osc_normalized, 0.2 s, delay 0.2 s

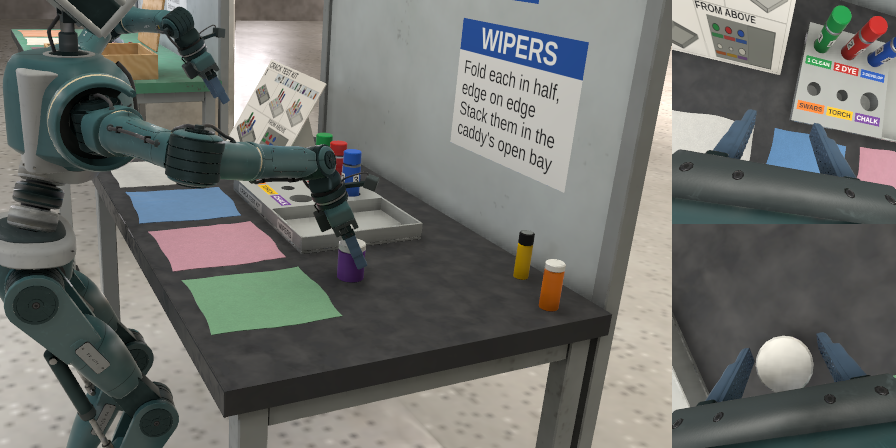R 501 -420 913, 41 -10 -90, -25 -97 0, 77. L 415 220 1106, 50 1 -86, 0 -100 0, 66. Base. Camera -168 -1684 1500, 41 84 -35, 90 -42 5

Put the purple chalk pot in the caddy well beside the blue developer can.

[0.000, 0.000, -0.001, 0.000, 0.000, 0.000, -0.25, 0.000, 0.000, 0.000, 0.000, 0.000, 0.000, -0.19, 0.000, 0.000, 0.000]
